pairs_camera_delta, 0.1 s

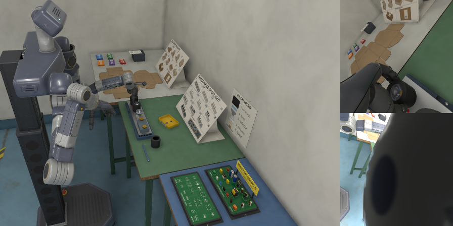R -315 33 1204, -6 81 58, 42 -51 76, 96, tips 15 -12 123, 21 106 124, 4 106 125, -13 107 122, -28 104 102. L -252 -108 1899, -6 82 57, -8 57 -82, 48, tips 15 -15 124, 24 -78 125, 6 -79 125, -10 -40 61, -21 -39 55. Base. Camera 1106, 7 -82 -57

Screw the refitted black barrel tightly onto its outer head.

R: position x=-1 y=+0 z=+0 rotation rx=-0.1 ry=+0.0 rz=+0.0 thumb thumb_x=+0 thumb_y=+0 thumb_z=+0 index index_x=+0 index_y=+0 index_z=+0 ring ring_x=+0 ring_y=+0 ring_z=+0 | L: position x=+0 y=+0 z=+1 rotation rx=-1.5 ry=+18.7 rz=+13.2 grip=-15 thumb thumb_x=+2 thumb_y=-33 thumb_z=-8 index index_x=-1 index_y=+15 index_z=-3 middle middle_x=+0 middle_y=+16 middle_z=-4 ring ring_x=+0 ring_y=+0 ring_z=-3 little little_x=+0 little_y=+0 little_z=-1 | base forward=+0 left=+0 turn_left=+0.0
